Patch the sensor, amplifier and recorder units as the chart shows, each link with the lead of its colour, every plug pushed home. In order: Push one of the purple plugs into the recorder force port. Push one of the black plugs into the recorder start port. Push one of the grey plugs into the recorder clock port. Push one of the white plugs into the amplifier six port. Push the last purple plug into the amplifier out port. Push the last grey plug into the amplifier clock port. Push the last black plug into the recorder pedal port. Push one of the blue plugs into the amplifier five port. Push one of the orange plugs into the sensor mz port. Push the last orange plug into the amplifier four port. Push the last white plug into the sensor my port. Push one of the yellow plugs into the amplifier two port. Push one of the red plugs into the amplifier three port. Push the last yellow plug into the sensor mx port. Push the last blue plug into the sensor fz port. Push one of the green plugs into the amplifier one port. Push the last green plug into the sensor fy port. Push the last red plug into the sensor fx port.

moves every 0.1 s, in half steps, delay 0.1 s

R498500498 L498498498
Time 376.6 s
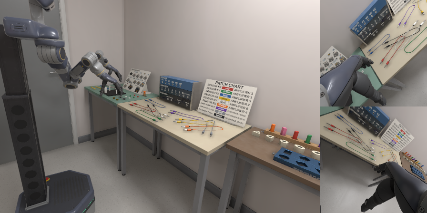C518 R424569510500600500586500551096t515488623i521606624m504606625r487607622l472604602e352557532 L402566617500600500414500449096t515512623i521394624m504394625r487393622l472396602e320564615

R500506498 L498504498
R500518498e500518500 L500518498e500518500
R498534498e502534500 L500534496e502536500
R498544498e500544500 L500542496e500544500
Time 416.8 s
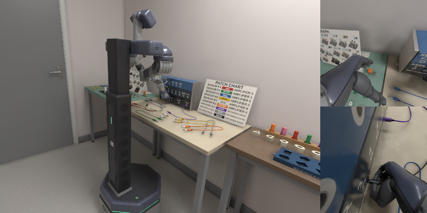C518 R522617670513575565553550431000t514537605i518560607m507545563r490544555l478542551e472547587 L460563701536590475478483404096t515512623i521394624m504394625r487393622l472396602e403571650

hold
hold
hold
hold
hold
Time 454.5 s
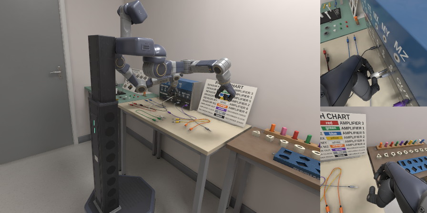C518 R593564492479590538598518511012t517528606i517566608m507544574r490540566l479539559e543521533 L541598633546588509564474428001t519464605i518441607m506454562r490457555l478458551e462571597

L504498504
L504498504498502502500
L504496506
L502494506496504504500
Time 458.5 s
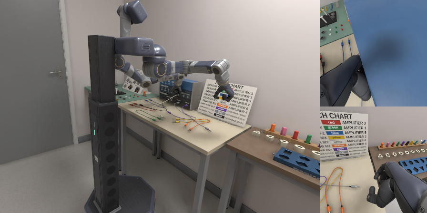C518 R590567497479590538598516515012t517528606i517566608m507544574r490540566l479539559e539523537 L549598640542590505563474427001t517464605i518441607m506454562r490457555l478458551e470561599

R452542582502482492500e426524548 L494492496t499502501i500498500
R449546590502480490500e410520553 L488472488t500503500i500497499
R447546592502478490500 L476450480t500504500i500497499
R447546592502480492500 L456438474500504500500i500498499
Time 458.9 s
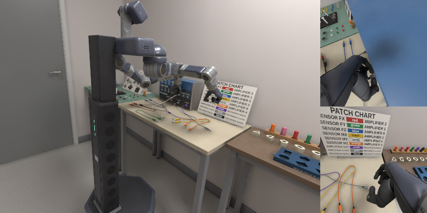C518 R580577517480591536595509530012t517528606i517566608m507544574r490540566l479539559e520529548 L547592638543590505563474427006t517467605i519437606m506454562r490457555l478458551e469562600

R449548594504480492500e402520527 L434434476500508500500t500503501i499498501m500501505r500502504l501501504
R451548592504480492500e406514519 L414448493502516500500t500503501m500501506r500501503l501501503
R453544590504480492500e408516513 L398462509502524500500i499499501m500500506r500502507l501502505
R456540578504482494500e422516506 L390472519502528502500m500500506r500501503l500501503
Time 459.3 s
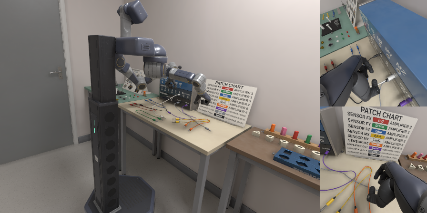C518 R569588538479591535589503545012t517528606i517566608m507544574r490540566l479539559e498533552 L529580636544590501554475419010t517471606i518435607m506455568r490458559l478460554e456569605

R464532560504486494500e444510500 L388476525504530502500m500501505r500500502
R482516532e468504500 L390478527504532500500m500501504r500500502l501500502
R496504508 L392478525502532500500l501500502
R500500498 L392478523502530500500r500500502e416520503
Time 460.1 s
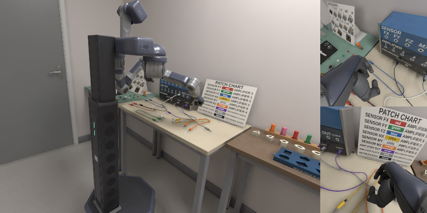C518 R564592547480591535586500550012t517528606i517566608m507544574r490540566l479539559e490534552 L480570647541590485510479403011t517471606i517435608m507456574r490459565l478461559e418579605

L394476523504530500500
L396476523504530498500
L400478523502530498500e434484500
L412482519502526500500e424474502
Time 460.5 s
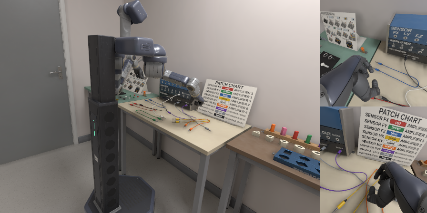C518 R564592547480591535586500550012t517528606i517566608m507544574r490540566l479539559e490534552 L457566653538590478487482403011t517471606i517435608m507456574r490460566l478461559e405578604

L430484514502520500500e432474500
L462490506e460484500
L490494500500504500500
L502498496
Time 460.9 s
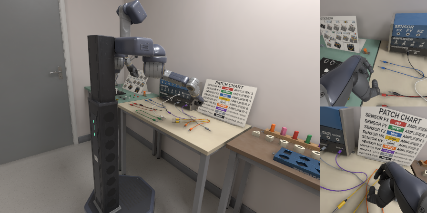C518 R564592547480591535586500550012t517528606i517566608m507544574r490540566l479539559e490534552 L447564655536590475477482404011t517471606i517435608m507456574r490460566l478461559e395574604

hold
hold
hold
L500498498
L502498496
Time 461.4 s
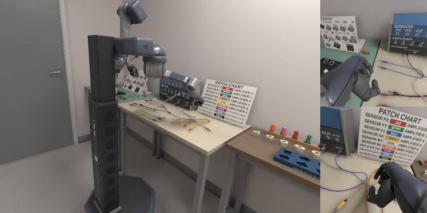C518 R564592547480591535586500550012t517528606i517566608m507544574r490540566l479539559e490534552 L447564655536590475477482404011t517471606i517435608m507456574r490460566l478461559e395574604

hold
hold
hold
L500498498
B500506500
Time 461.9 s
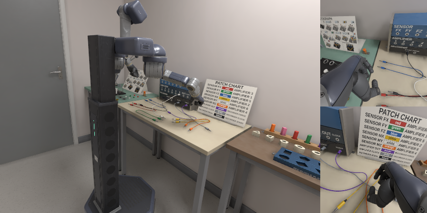C518 R564592547480591535586500550012t517528606i517566608m507544574r490540566l479539559e490534552 L447564655536590475477482404011t517471606i517435608m507456574r490460566l478461559e395574604

B500518500
B500530499
B500540499
B500548500
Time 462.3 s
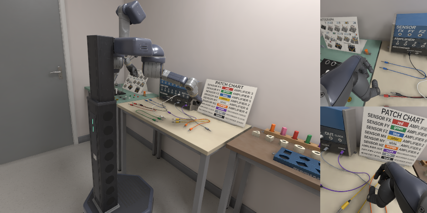C518 R559592553479591536587500550012t517528606i517566608m507544574r490540566l479539559e482534561 L442563661535590475477483404011t517471606i517435608m507456574r490460566l478461559e388574613

B501553500
B501554499
B500553499
B500549499
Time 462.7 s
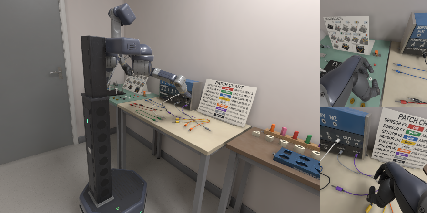C518 R542592572480591535587500550012t517528606i517566608m507544574r490540566l479539559e467534579 L426564680536590475477482404011t517471606i517435608m507456574r490460566l478461559e372574631

B500542499
B500533500
B500522500
B501510500
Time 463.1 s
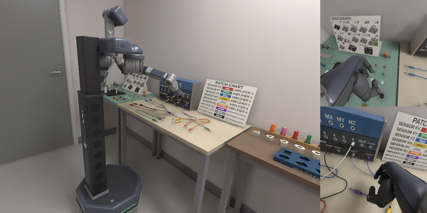C518 R531592585480591535587500550012t517528606i517566608m507544574r490540566l479539559e457534590 L414564693536590475477482404011t517471606i517435608m507456574r490460566l478461559e362574642

hold
hold
hold
hold
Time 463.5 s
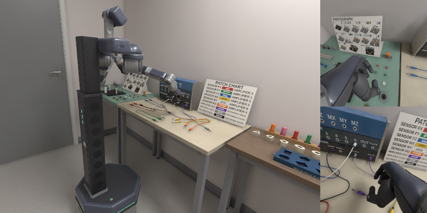C518 R531593584480591536587500550012t517528606i517566608m507544574r490540566l479539559e457534591 L415563693535590475477482404011t517471606i517435608m507456574r490460566l478461559e362574643

hold
hold
hold
hold
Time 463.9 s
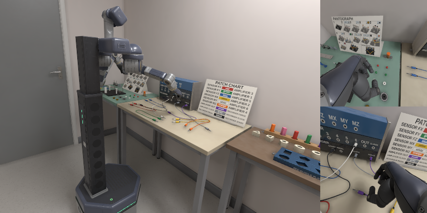C518 R530592585480591535587500550012t517528606i517566608m507544574r490540566l479539559e457534591 L414564694536590475477482404011t517471606i517435608m507456574r490460566l478461559e362574643

hold
R498524498
R496550498
R496568500
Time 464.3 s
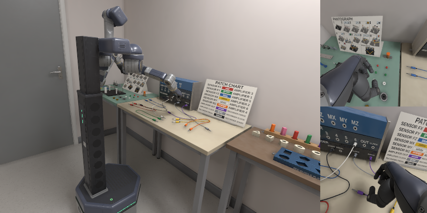C518 R530596585480591535587500550012t517528606i517566608m507544574r490540566l479539559e456538590 L414564694536590475477482404011t517471606i517435608m507456574r490460566l478461559e362574643

R496576502e500534492
R498568502500500500500e502528492
R498552500e500522494
R498528500
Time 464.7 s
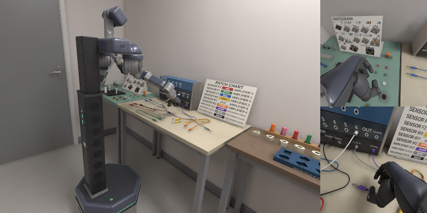C518 R530610586479591535587500550012t517528606i517566608m507544574r490540566l479539559e457543589 L414564694536590475477482404011t517471606i517435608m507456574r490460566l478461559e362574643

hold
hold
hold
hold
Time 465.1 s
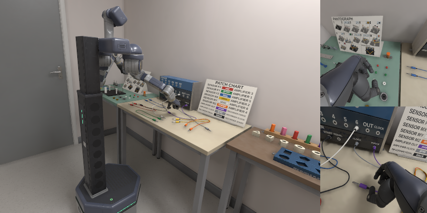C518 R529614586480591535587500550012t517528606i517566608m507544574r490540566l479539559e456545589 L414564694536590475477482404011t517471606i517435608m507456574r490460566l478461559e362574643

R494518504
R488538514500498500500
R486546520
R486548520t500502500i500498500
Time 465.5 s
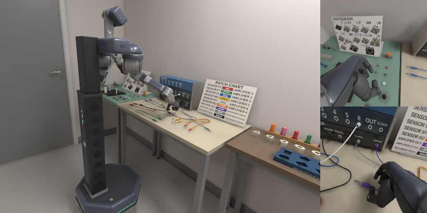C518 R528620590479591535586500551012t517528606i517566608m507544574r490540566l479539559e454548587 L414564694536590475477482404011t517471606i517435608m507456574r490460566l478461559e362574643

R490540514t500504499i500496499
R494528506t500502500i500498500e498506498
R498516500t501504498i501495498m500500499r500500499l500500499
R500504498t500499500i500500501m500500501r500500501l501500500
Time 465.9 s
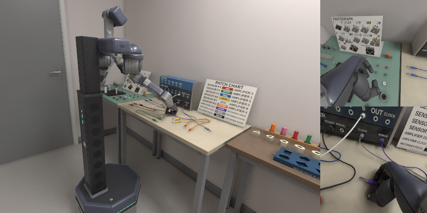C518 R526627592479591535586500551007t518532605i518562607m507544574r490540565l479539559e453550587 L414564694536590475477482404011t517471606i517435608m507456574r490460566l478461559e362574643

Rt500506498i501493497m500500499r500500499l500500499
Rt501513494i502487493m500500497r500500497l500501498
Rt502520490i504482489l501500497
Rt502516492i503486492m500500497r500500497l501501497
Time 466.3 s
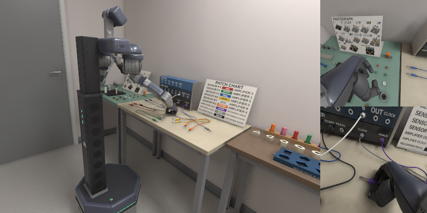C518 R526627592479591535586500551001t518535604i519558605m507544571r490540563l479539557e453550587 L414564694536590475477482404011t517471606i517435608m507456574r490460566l478461559e362574643

Rt502517491i504484491m500500497r500500497
Rt502518490i504482490m500500497l500500498
Rm500500497r500500497l500500498
Rm500500497l500500498
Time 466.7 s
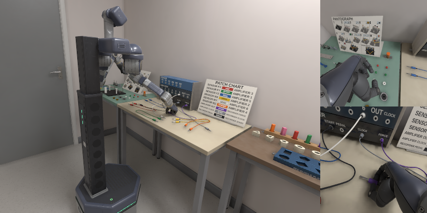C518 R526627592479591535586500551000t518536605i518559606m507544567r491540560l479540554e453550587 L414564694536590475477482404011t517471606i517435608m507456574r490460566l478461559e362574643

Rm500500497r499501497l500501498
R500490498
R500472498m500501498l500501498
R500446498t502516490i504483489m500501498r500501498
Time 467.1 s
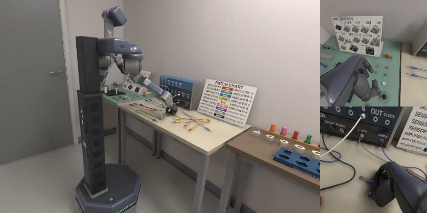C518 R526624592479591535586500551000t518536605i518558607m507544564r490541557l478541552e452548587 L414564694536590475477482404011t517471606i517435608m507456574r490460566l478461559e362574643

R498422498t501512493i503487492m500501498l500501498e492454514
R500408498t500507495i502491495m500501498r500501498e492444516
R500402498m500500499r500501499e492442514
R502406502500508504500t501510494i502490494r500502500e484438512
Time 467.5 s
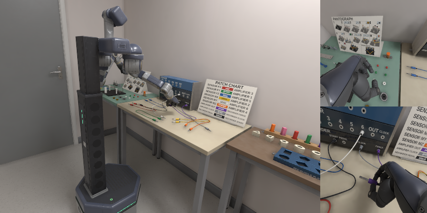C518 R526605592480592535586500551002t518535605i519558607m507546562r490542555l478542550e450537590 L414564694536590475477482404011t517471606i517435608m507456574r490460566l478461559e362574643

R504418508498520508500t501513493i502488493e478428508
R508438512496526510500t502515492i503486492
R508462514496530510500t502514492i503487492
R508480514496532512500t501512494i502489494
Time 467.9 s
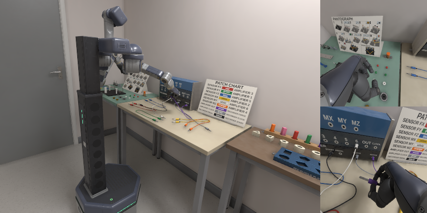C518 R527591595480591536594507533001t518535605i518558606m507545562r490544556l478542550e445523591 L414564694536590475477482404011t517471606i517435608m507456574r490460566l478461559e362574643

R508490516496532512500t501507497i502493497
R508492516496532512500
R506492516498532512500e494458494
R506492516500532512500e498460494
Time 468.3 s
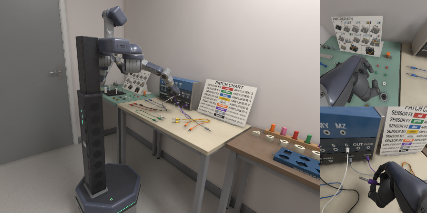C518 R529589599481590539598517509002t518535605i520558607m507545562r490544556l478542550e443514590 L414564694536590475477482404011t517471606i517435608m507456574r490460566l478461559e362575643

R508492516500532512500t501510496i500491496e496474496
R508490514500532512500e492496498
R508492514500532512500e490506500
R506494516502532512500t502511495i502490495m500500501l500500501e496500500
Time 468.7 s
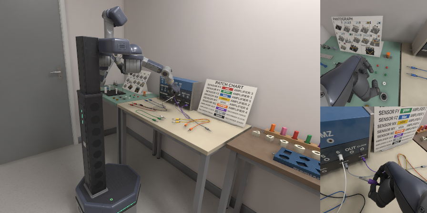C518 R531588603483588544595526485001t517535606i518558607m507545562r490544556l478542550e441512589 L414564694536590475477482404011t517471606i517435608m507456574r490460566l478461559e362574643

R508492516504532510500t502510495e500494500
R508494516504534510500e504496500
R508496514504534512500e506496500
R506498514506532512500
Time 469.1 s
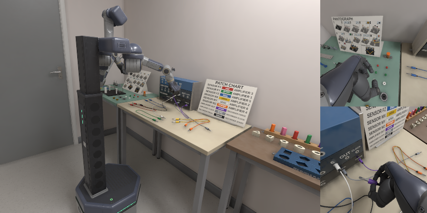C518 R533586608487586550586535462001t518535606i518558607m507545563r490544556l478542551e442510589 L414564694536590475477482404011t517471606i517435608m507456574r490460566l478461559e362574643

R506498516506532510500
R508500516506532510500
R508502516508532510500
R512510520508532510500
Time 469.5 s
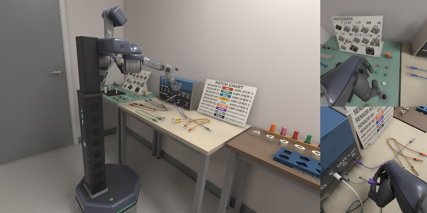C518 R535586612494582557571543445001t518535606i518558607m507545563r490544556l478542551e443512590 L414564694536590475477482404011t517471606i517435608m507456574r490460566l478461559e362574643

R518520526508532510500
R530532532508526508500e536524508
R540548538e554536510
R544546538502504502500t502511494e552540506 Le500498500
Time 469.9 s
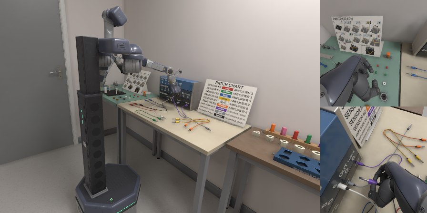C518 R542594620500579561558550435001t518535606i518558607m507545563r490544556l478542551e451519592 L414563694536590475477482404011t517471606i517435608m507456574r490460566l478461559e362574643

R538528530t502513493i503488493r500499500e546528504
R524510518t502515491i503486492
R510498508t502517490i500484490
Rt503513492i496488493m500500499r499501499l500500499
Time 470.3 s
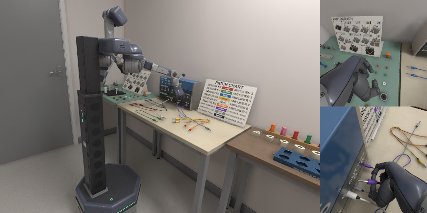C518 R548598625500579561557550435001t517536606i520558607m507545563r490543556l478542551e458523592 L414564694536590475477482404011t517471606i517435608m507456574r490460566l478461559e362574643

Rt503510495i500491496
Ri498491495
Rt504510494i495491495l501500500
Ri499491495
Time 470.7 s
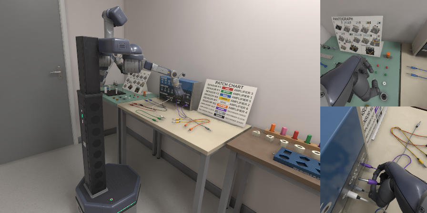C518 R547598625500579561557550435001t518535606i519558607m507545562r489544555l478542550e458523592 L414564694536590475477482404011t517471606i517435608m507456574r490460566l478461559e362574643

hold
hold
hold
hold
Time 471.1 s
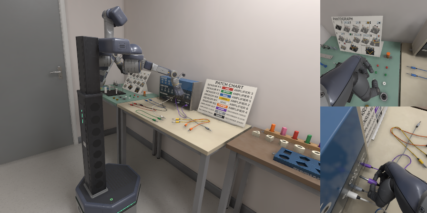C518 R547598625500579561557550435001t519535606i518558607m507545562r489544555l478542550e458523592 L414564694536590475477482404011t517471606i517435608m507456574r490460566l478461559e362574643

hold
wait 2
R500500500
R500500504
R502500506
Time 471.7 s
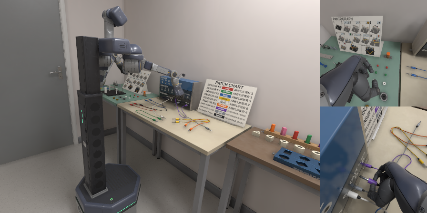C518 R548598626500579561557550435001t519535606i518558607m507545562r489544555l478542550e458523592 L414564694536590475477482404011t517471606i517435608m507456574r490460566l478461559e362574643

R504500504
R506500502
R508498500498498500500
R508496500496494502500
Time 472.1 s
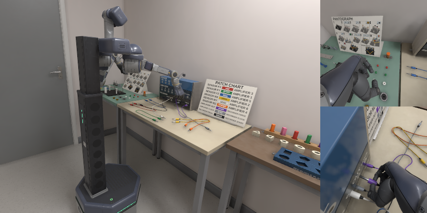C518 R549598627499580561558550435001t519535606i518558607m507545562r489544555l478542550e460524592 L414564694536590475477482404011t517471606i517435608m507456574r490460566l478461559e362574643

R508494500496490506500
R508494500496490506500
R508496500496492504500
R506498502
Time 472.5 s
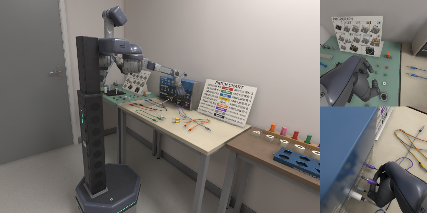C518 R550597628492581557560550438001t519535606i518558607m507545562r489544555l478542550e464523592 L414564694536590475477482404011t517471606i517435608m507456574r490460566l478461559e362574643

R506498502t501510495m500500501r500499500
R506498502
R508498504
Rt501512494i502489494
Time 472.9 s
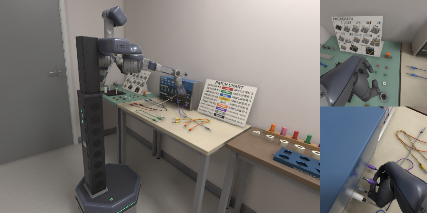C518 R551597629492582557560550438001t518535606i518558607m507545563r490543555l478542550e466524591 L414563694536590475477482404011t517471606i517435608m507456574r490460566l478461559e362574643

Rt502514493i503487493
R504498502t502516491i503485491
Rt503518489i504483489
Rt503520487i504481487
hold
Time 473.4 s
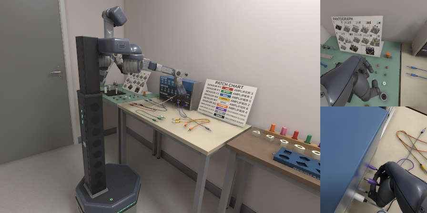C518 R552597629492582557560550438001t518536605i518558607m507545563r490543555l478542550e467524591 L414564694536590475477482404011t517471606i517435608m507456574r490460566l478461559e362574643

hold
R502498500
R504498504
R508496506
R510496508
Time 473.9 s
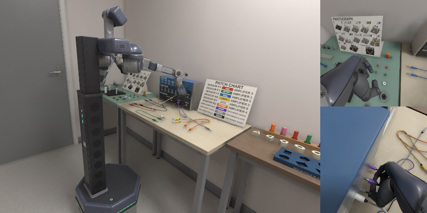C518 R552597630492582557560550437001t518536605i519558607m507545563r490543555l478542550e467525591 L414564694536590475477482404011t517471606i517435608m507456574r490460566l478461559e362574643

R510496508
R514496510
R516498514
R520498516
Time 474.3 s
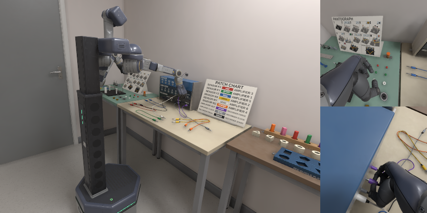C518 R553597630492582557560550437000t517536605i519558607m507545563r490543555l478542550e469526591 L414563694536590475477482404011t517471606i517435608m507456574r490460566l478461559e362574643

R522496518
R522498518e526496496
R516498512e518494496
R512496508e512502498
